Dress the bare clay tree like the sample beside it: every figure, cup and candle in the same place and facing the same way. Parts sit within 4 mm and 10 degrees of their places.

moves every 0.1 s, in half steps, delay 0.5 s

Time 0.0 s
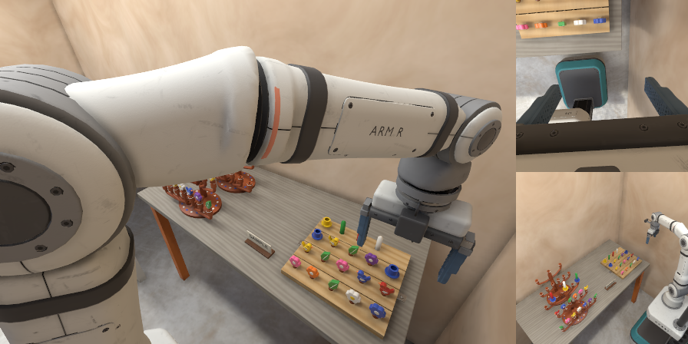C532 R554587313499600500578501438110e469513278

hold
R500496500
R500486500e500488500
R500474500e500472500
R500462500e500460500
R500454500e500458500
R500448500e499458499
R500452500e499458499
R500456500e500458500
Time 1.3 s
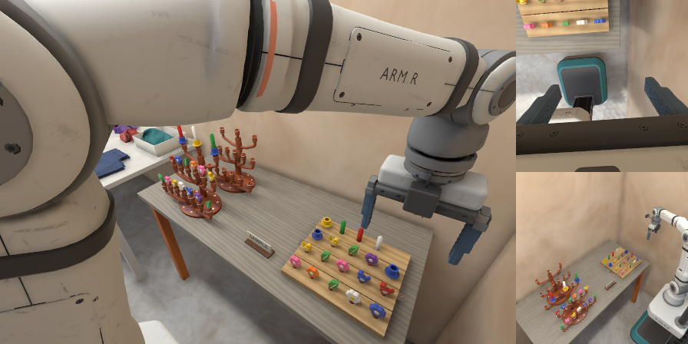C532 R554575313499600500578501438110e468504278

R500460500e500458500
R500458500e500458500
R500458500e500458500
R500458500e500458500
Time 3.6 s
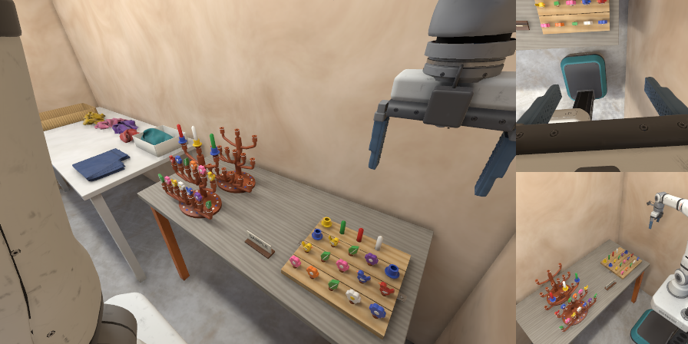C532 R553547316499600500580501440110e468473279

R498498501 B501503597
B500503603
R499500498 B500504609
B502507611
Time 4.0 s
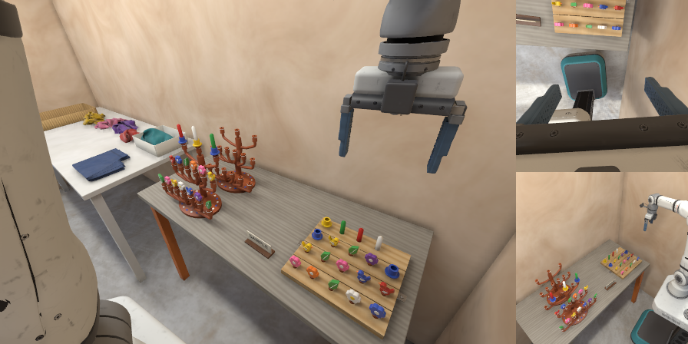C532 R545547329499600500586501450110e466473282

R496500508500498500500 B502507613
B498503612
B500507610
R500500498 B502513601
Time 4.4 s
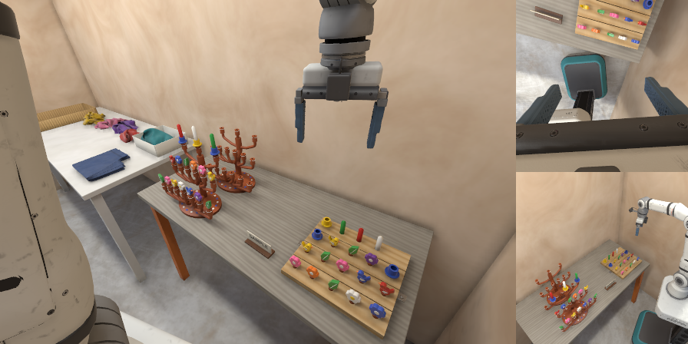C532 R530547348499600499595501468110e461473286

B500510600
B499508603
B503514594
B503515584
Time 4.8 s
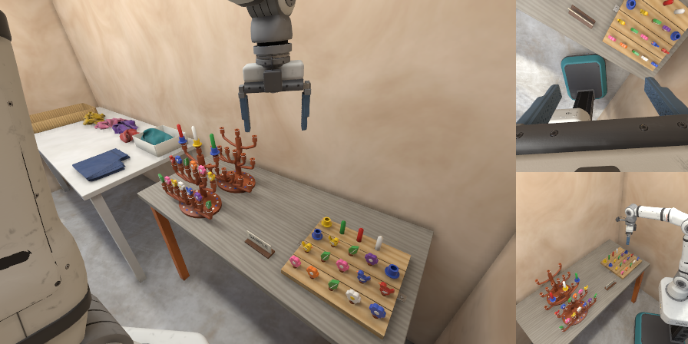C532 R504547369499600499600501495110e455474291

B500510577
B500513576
B501517564
B499515561
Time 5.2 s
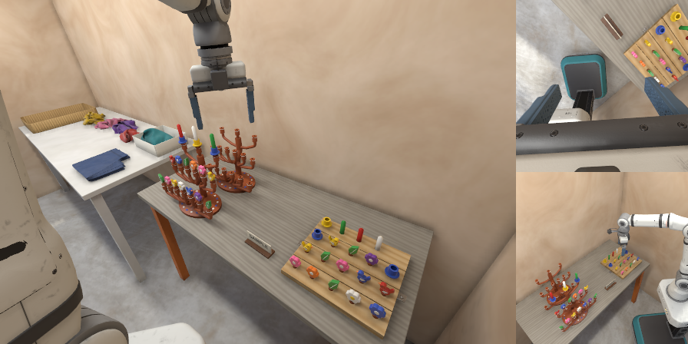C532 R476547380499600500598501521110e447473293

R507500499 B498514559
B498518549
B498519539
R495500502 B497518534
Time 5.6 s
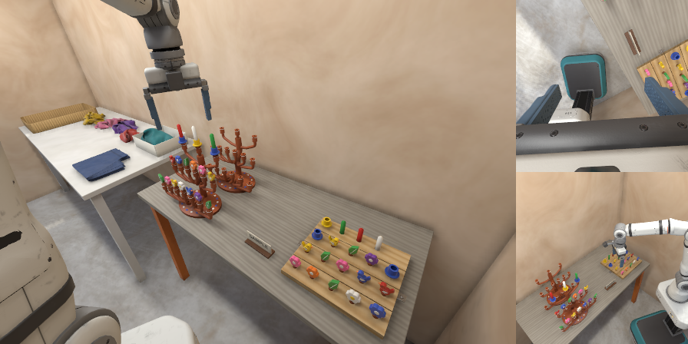C532 R449547386499600499591501541110e439473295

R512498500500502500500 B497519526
B498520513
B499520505
B503520495
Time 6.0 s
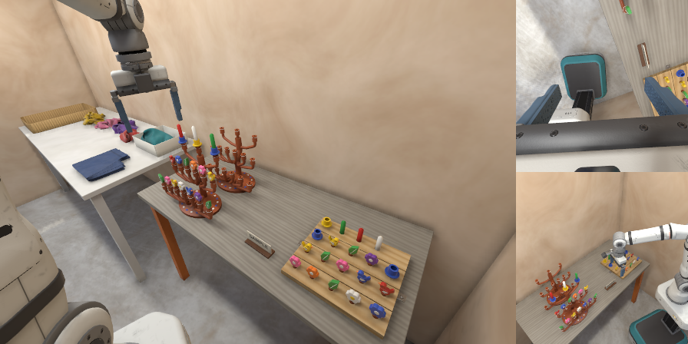C532 R430547388499600499585501553110e434473295

R504500500 B508520484
R499500502 B514519468
B519518453
R503500502 B524517439
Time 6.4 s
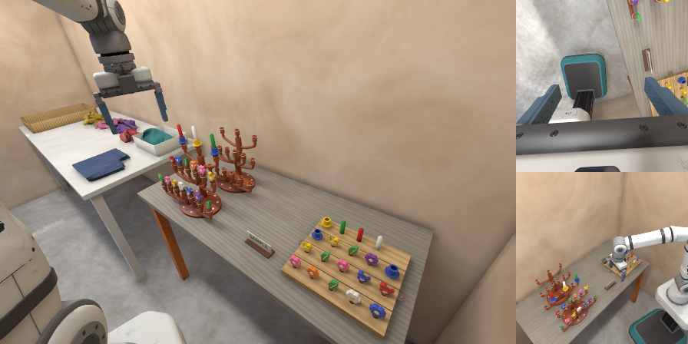C532 R422547387500600499582500558110e432473296

B528515427
B533514417
B537512409
R502502501 B541510403
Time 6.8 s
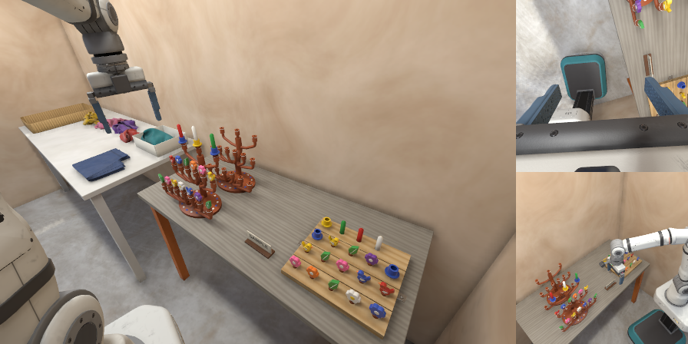C532 R417547391500600499581500559110e428473300

R502500501 B544507397
B546505393
B547502390
R501500498500502500500 B549499386
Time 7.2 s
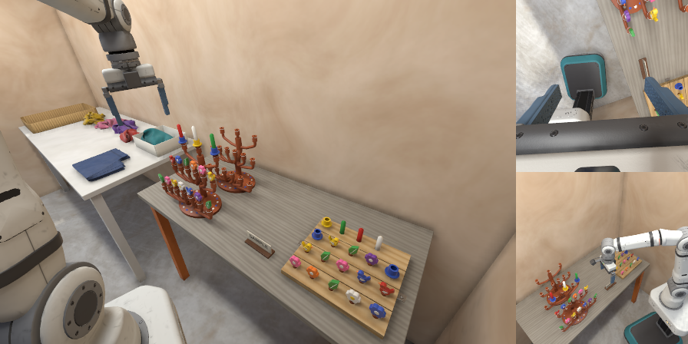C532 R420547404500600499585500552110e424473312

B551496386
B550494392
R500500500 B548493396
B548489406
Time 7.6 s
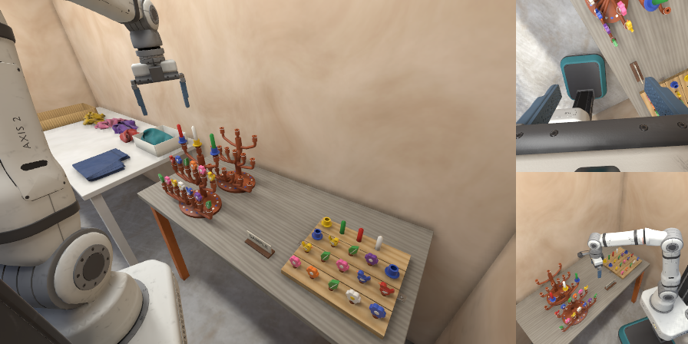C532 R430547421500600499592501539110e420473330

B548486420
B543487431
B538487443
R493494495502498500500 B536483465
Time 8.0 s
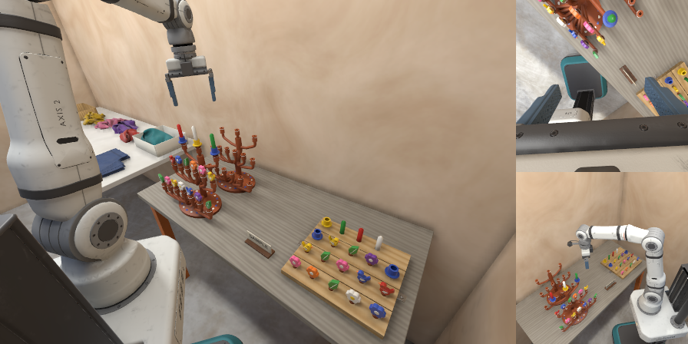C532 R449547438500600499598501518110e420474350

B532482476
R503504504 B526482478
B520482484
B514480493
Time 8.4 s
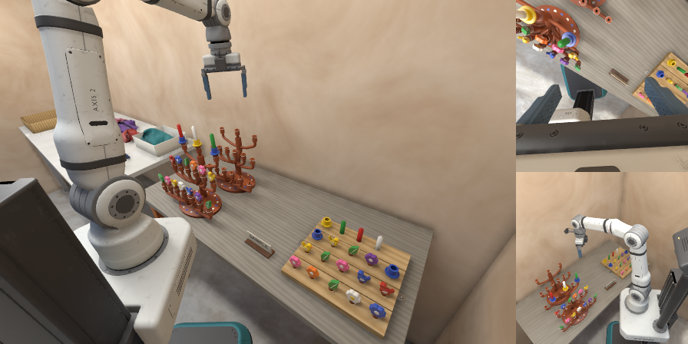C532 R474548447499600499600501495110e425474369

B509479500
B503479506
R495498497
hold
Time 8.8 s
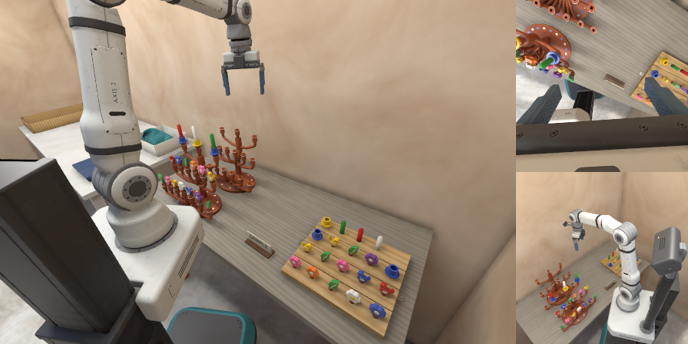C532 R487547454499600499599501484110e429474382

hold
hold
hold
hold
